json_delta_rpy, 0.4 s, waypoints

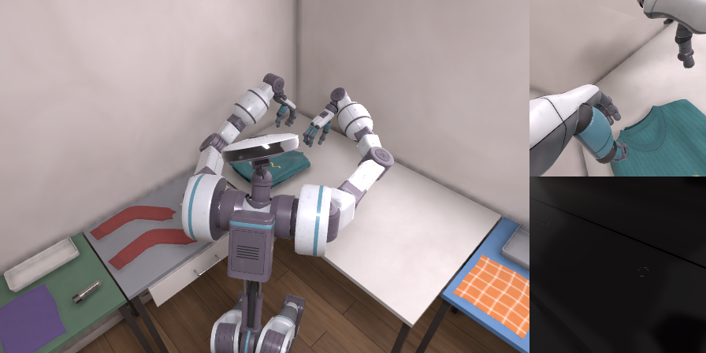R 764 -135 191, -26 21 -94, -70 63 33, 56, tips 22 20 153, 30 96 155, 6 96 154. L 904 49 197, -23 21 -95, -71 63 31, 51, tips 21 -22 153, 30 -94 154, 6 -94 154. Base. Camera -728 -237 1292, 72 18 -66, 20 -98 -5

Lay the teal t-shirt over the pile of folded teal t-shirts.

{"right": {"position": {"x": -1.3, "y": 1.3, "z": 1.2}, "rotation": {"roll": -0.1, "pitch": -0.2, "yaw": 0.0}, "thumb": {"thumb_x": 0.2, "thumb_y": 0.3, "thumb_z": 0.0}, "index": {"index_x": 0.0, "index_y": 0.1, "index_z": 0.0}, "middle": {"middle_x": 0.0, "middle_y": 0.1, "middle_z": 0.0}}, "left": {"position": {"x": -1.3, "y": 1.3, "z": 1.1}, "rotation": {"roll": -0.1, "pitch": -0.1, "yaw": 0.1}, "thumb": {"thumb_x": 0.1, "thumb_y": 0.3, "thumb_z": 0.0}, "index": {"index_x": 0.0, "index_y": 0.7, "index_z": 0.1}}, "base": {"forward": 42.8, "left": -21.6, "turn_left": 6.3}}
